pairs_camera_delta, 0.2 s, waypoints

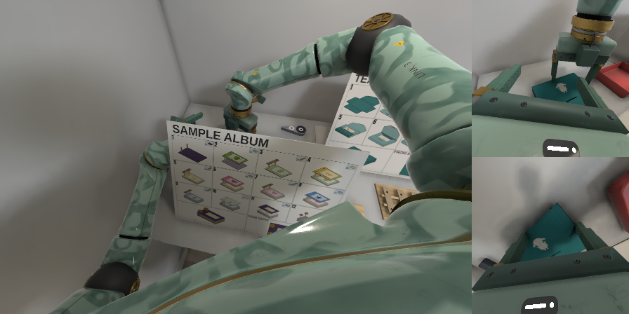R 13 -82 656, -2 52 85, 76 56 -33, 95. L -83 -106 592, 62 -53 58, 74 64 -21, 110. Base. Camera 543, 0 -53 -85

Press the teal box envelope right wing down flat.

R: position x=+1 y=+4 z=+5 rotation rx=+0.0 ry=-0.4 rz=+0.2 | L: position x=+0 y=+0 z=+0 | base forward=+0 left=+0 turn_left=+0.0
